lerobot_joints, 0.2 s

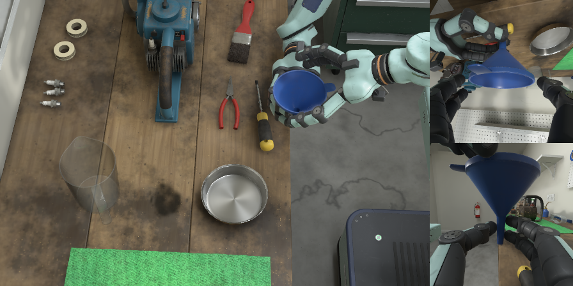R joints 33 47 15 113 -91 -89 141, 520 -84 777, 5 99 12, 100 -4 -3, 13, tips 0 -19 176, 15 16 178, -15 16 178. L joints -68 19 -20 129 -101 37 17, 516 -75 882, 77 -18 -62, 16 98 -9, 132, tips 0 78 177, 15 -77 178, -15 -77 178. Torso joints 505. Camera 659 766 1999, 3 -53 -85, -100 -5 0
{"right_j1.pos": 32.7, "right_j2.pos": 47.4, "right_j3.pos": 15.3, "right_j4.pos": 113.1, "right_j5.pos": -91.3, "right_j6.pos": -89.0, "right_j7.pos": 141.1, "right_grip.pos": 8, "right_thumb_x.pos": 0.0, "right_thumb_y.pos": -19.2, "right_thumb_z.pos": 176.3, "right_index_x.pos": 15.2, "right_index_y.pos": 16.1, "right_index_z.pos": 178.5, "right_middle_x.pos": -15.2, "right_middle_y.pos": 15.7, "right_middle_z.pos": 178.0, "left_j1.pos": -67.9, "left_j2.pos": 19.2, "left_j3.pos": -19.6, "left_j4.pos": 129.2, "left_j5.pos": -100.9, "left_j6.pos": 37.5, "left_j7.pos": 16.8, "left_grip.pos": 87, "left_thumb_x.pos": 0.0, "left_thumb_y.pos": 78.2, "left_thumb_z.pos": 176.6, "left_index_x.pos": 15.2, "left_index_y.pos": -76.8, "left_index_z.pos": 178.3, "left_middle_x.pos": -15.2, "left_middle_y.pos": -76.8, "left_middle_z.pos": 178.3, "t1.pos": 505.3}

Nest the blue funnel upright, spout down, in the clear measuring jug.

{"right_j1.pos": 32.7, "right_j2.pos": 47.4, "right_j3.pos": 15.3, "right_j4.pos": 113.1, "right_j5.pos": -91.3, "right_j6.pos": -89.0, "right_j7.pos": 141.1, "right_grip.pos": 0, "right_thumb_x.pos": 0.0, "right_thumb_y.pos": -12.9, "right_thumb_z.pos": 174.1, "right_index_x.pos": 15.2, "right_index_y.pos": 11.0, "right_index_z.pos": 176.8, "right_middle_x.pos": -15.2, "right_middle_y.pos": 12.6, "right_middle_z.pos": 176.8, "left_j1.pos": -67.5, "left_j2.pos": 19.1, "left_j3.pos": -19.6, "left_j4.pos": 128.8, "left_j5.pos": -100.7, "left_j6.pos": 36.7, "left_j7.pos": 16.1, "left_grip.pos": 82, "left_thumb_x.pos": 0.0, "left_thumb_y.pos": 71.2, "left_thumb_z.pos": 176.6, "left_index_x.pos": 15.2, "left_index_y.pos": -72.8, "left_index_z.pos": 178.3, "left_middle_x.pos": -15.2, "left_middle_y.pos": -72.8, "left_middle_z.pos": 178.3, "t1.pos": 505.4}
